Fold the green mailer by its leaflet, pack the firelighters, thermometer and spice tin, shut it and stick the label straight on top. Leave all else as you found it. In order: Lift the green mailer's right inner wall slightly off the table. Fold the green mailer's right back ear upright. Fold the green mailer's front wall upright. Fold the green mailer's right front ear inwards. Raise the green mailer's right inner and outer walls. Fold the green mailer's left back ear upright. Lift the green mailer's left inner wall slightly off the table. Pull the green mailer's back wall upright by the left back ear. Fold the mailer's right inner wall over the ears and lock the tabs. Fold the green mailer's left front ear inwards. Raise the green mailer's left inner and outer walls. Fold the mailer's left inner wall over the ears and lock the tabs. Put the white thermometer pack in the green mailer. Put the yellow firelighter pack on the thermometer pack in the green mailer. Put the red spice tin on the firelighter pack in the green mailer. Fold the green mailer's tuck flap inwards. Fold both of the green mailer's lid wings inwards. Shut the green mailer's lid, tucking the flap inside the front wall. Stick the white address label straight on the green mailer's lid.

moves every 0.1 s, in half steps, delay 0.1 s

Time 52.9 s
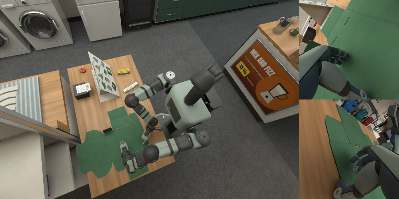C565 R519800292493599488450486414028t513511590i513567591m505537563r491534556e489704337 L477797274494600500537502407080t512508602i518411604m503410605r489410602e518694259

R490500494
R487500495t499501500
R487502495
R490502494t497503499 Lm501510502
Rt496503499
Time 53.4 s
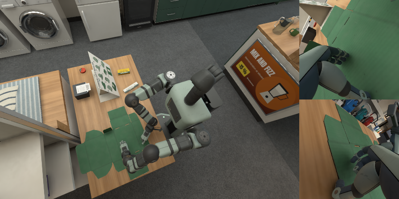C565 R518800292494599489450487414030t515509591i513567591m505537563r491534556e489703337 L477797274493600500537502407080t512508602i518411604m503410605r489410602e518694259

Rt495504499
hold
Rt495504499
Lm501510503
Rt495505498
Rt494505498
hold
Rt494505498
Lm502510503
Rt494506498
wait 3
L511538494
Rt494506497
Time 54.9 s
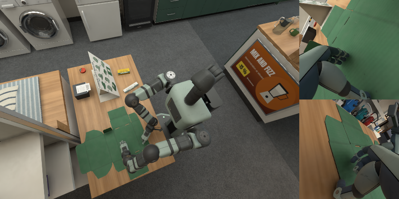C565 R519800292494599489450487414028t514511591i513567591m505537563r491534556e489703337 L477797274493600500537502407080t512508602i518411604m503410605r489410602e518694259

hold
hold
hold
Rt494505497
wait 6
R482500491
R478500489 Lm502511502
R475500488t494505496
R475500488
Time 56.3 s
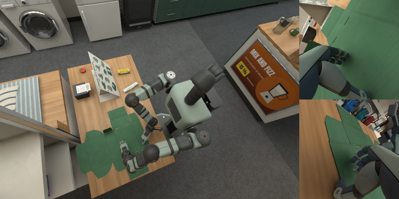C565 R518800292494599489450487414028t514511591i513567591m505537563r491534556e489703337 L477797274493600499537502407080t512508602i518411604m503410605r489410602e518694259

R477500488
L513538494
hold
Lm503510503
hold
R478498489
hold
R478494489
R478490489
R478488489
